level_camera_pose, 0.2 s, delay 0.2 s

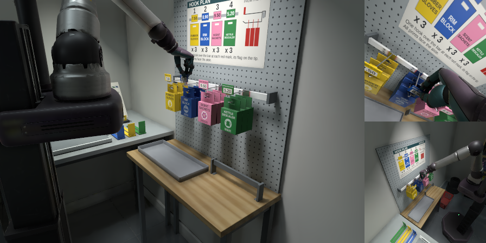R 14 137 1121, 13 99 6, 84 -15 52, 0, tips 15 40 124, 23 52 125, 6 54 125, -10 43 56, -22 42 51. Base. Camera 606, 0 31 95, 100 0 0
R503534530513599506584485552000t500500500i500500500m500500500r500500500l500500500 B500500500

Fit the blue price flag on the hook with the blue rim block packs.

R503538530513599506584485552000t501510497i499494498m500495497r500499500l501500500
